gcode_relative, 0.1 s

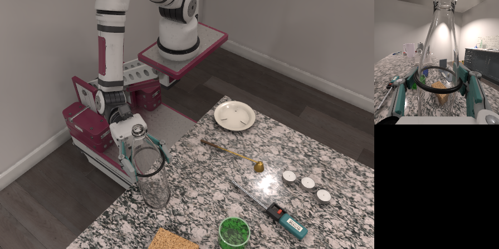R 626 -570 1096, 93 -37 0, -37 -93 -2, 79. Camera 986 -895 1752, -41 54 -74, 79 61 0

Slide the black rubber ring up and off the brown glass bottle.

G91 G1 X0.1 Y0.2 Z0.5 A0.0 B0.0 C0.0 S73.1
